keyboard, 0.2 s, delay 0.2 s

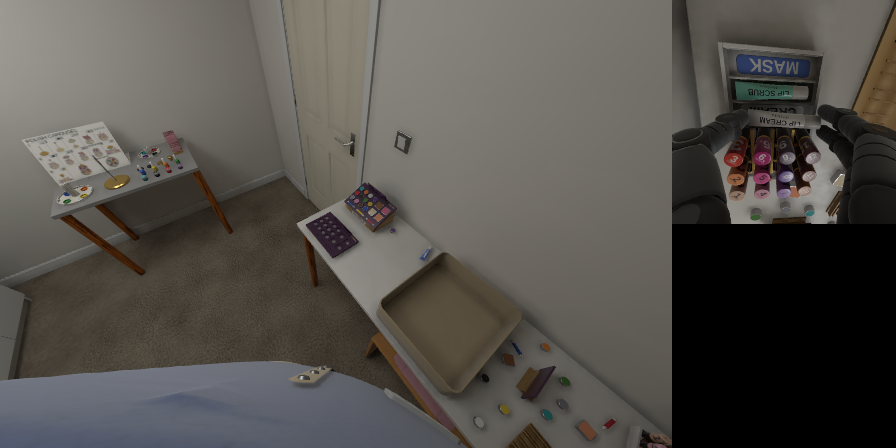R 946 906 -162, -9 99 -8, -75 -12 -65, 91, tips 0 -58 177, 15 54 178, -15 57 178. Base. Camera 967, -1 76 65, 100 1 0

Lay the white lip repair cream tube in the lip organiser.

> f1 x15
